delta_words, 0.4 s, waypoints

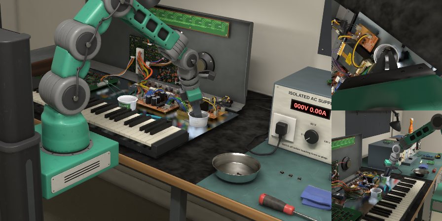R 147 768 1873, 25 93 26, 20 22 -96, 13. Camera 1612, 1 37 93, 100 -3 0

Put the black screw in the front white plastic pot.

R left 2 up 15 near 2
